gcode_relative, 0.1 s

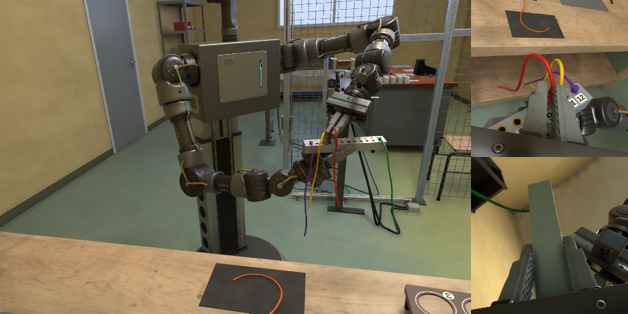R 597 23 180, 54 65 54, -84 49 25, 30. L 585 -24 227, 18 -83 -54, -93 -31 17, 7. Camera 1152 -674 494, -80 48 -36, 54 84 -5

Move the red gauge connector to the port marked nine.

T1 G91 G1 X0.0 Y0.0 Z0.0 A0.0 B0.0 C0.0 S0.0
T2 G91 G1 X0.0 Y0.0 Z0.0 A0.0 B0.0 C0.0 S0.0
